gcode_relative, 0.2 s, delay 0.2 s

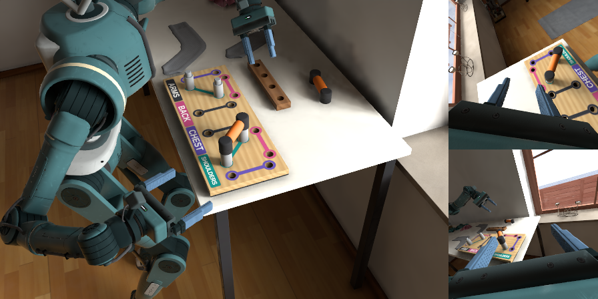R 285 -390 255, 71 70 -10, 69 -72 -5, 110. L 445 83 267, 22 -64 -73, -88 19 -44, 54. Base. Camera 426 -1032 983, -7 72 -69, 100 4 -6

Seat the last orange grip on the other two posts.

T2 G91 G1 X28.8 Y37.3 Z-0.4 A0.8 B0.1 C4.7 S54.0
